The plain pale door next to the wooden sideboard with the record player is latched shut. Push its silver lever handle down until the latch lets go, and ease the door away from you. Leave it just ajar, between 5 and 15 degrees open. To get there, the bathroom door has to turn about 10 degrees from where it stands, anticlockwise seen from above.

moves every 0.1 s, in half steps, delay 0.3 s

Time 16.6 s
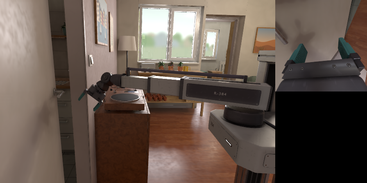C513 R428574483437576486574565519094e481537480

done
